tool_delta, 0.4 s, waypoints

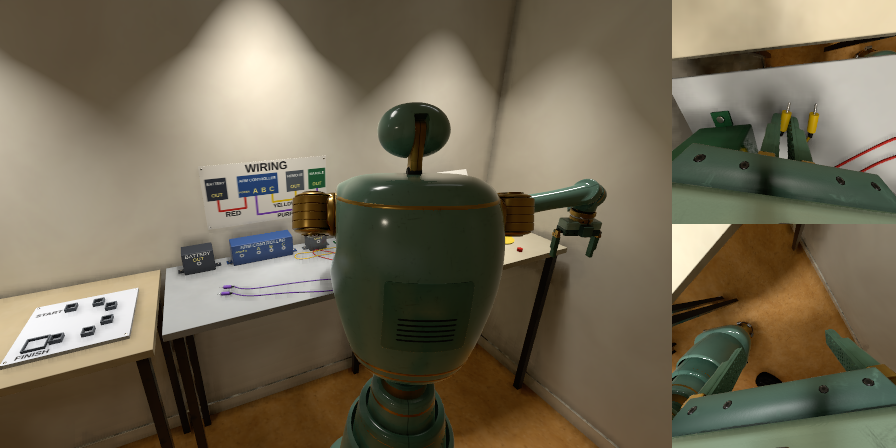R 784 524 1013, 0 100 0, 100 0 -1, 110. L 108 633 1320, 0 100 0, 8 0 -100, 11. Base. Camera 646, 0 38 93, 100 0 0

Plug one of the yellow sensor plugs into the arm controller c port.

R500500500 L499500453500500500489 B500500500
